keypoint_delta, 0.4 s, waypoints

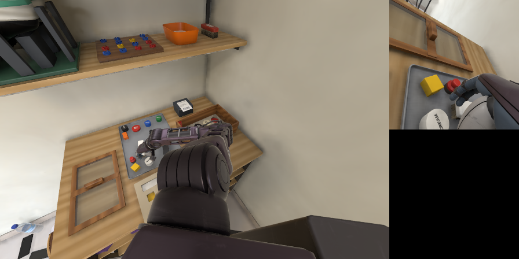R -254 617 343, 0 100 0, -99 0 15, 53, tips 13 7 105, 20 72 106, 5 72 105, -8 34 56, -18 33 50. Base. Head -83 49. Camera 684, 0 75 66, 100 0 0

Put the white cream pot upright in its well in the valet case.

R498537501499498501508500499t500500500i500500500m500500500r500500500l500500500 B500500500
